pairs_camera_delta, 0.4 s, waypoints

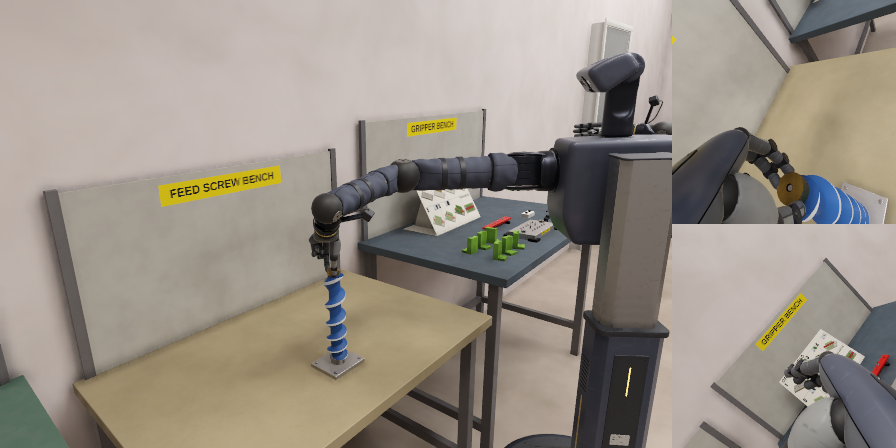R 852 -322 1544, -99 6 15, 12 -32 94, 96, tips 15 -12 123, 21 106 124, 4 106 125, -13 107 122, -28 104 102. L -10 122 1209, 4 96 27, 11 27 -96, 24, tips 18 -28 124, 23 -70 125, 4 -64 125, -10 -42 56, -22 -42 51. Camera 731, -4 -96 -27

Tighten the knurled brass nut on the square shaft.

R: position x=+2 y=+0 z=+0 rotation rx=+0.0 ry=+0.0 rz=+0.1 | L: position x=+3 y=-1 z=+1 rotation rx=+0.0 ry=+4.4 rz=+1.0 grip=-17 thumb thumb_x=-5 thumb_y=-32 thumb_z=-13 index index_x=-1 index_y=+19 index_z=-5 middle middle_x=+1 middle_y=+11 middle_z=-5 ring ring_x=+0 ring_y=-1 ring_z=+0 little little_x=+0 little_y=+0 little_z=+0
